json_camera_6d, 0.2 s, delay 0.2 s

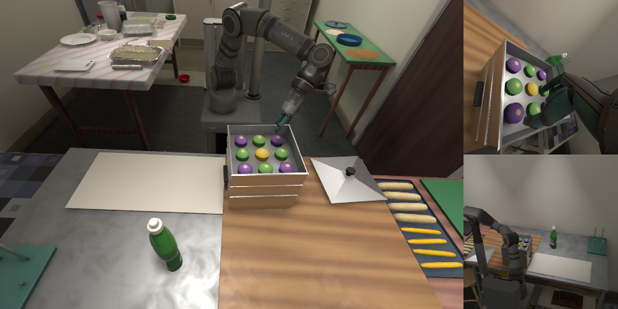R 163 -92 681, -16 61 78, -64 54 -55, 38, tips 13 5 104, 12 73 105, 5 37 62. Base. Camera 1554, 4 -68 -73
{"arm": {"position": [0.163, -0.092, 0.681], "rotation": [0.755, 0.584, -0.298, -0.636, 0.541, -0.551], "gripper": 0.038, "thumb": [0.013, 0.005, 0.104], "index": [0.012, 0.073, 0.105], "middle": [0.005, 0.037, 0.062]}, "base": [0.000, 0.000, 0.000]}

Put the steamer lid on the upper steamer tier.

{"arm": {"position": [0.231, -0.079, 0.689], "rotation": [0.929, 0.355, -0.110, -0.336, 0.677, -0.655], "gripper": 0.038, "thumb": [0.013, 0.005, 0.104], "index": [0.012, 0.073, 0.105], "middle": [0.005, 0.037, 0.062]}, "base": [0.000, 0.000, 0.000]}
